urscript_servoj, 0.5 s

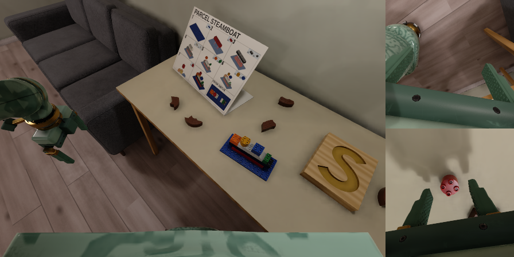R joints 52 91 -91 58 135 -62 -75, 234 -736 47, -1 0 -100, -76 65 1, 57. L joints 70 74 -81 115 103 -93 -20, 396 374 112, 1 1 -100, 100 1 1, 110. Torso joints 336. Base. Head 0 56. Camera 138 0 580, 56 0 -83, 0 -100 0
servoj([0.9006, 1.5879, -1.5836, 1.0151, 2.3615, -1.0859, -1.3137]) # right
rq_move(122) # right
servoj([1.2178, 1.3002, -1.4069, 2.0003, 1.8051, -1.6194, -0.3572]) # left
rq_move(0) # left
set_torso([0.336])
set_base([0.000, 0.000, 0.0000])
set_head([-0.0007, 0.9786])

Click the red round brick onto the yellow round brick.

servoj([0.8831, 1.5560, -1.5770, 0.9795, 2.3751, -1.0811, -1.6686]) # right
set_base([0.000, 0.000, -0.0001])
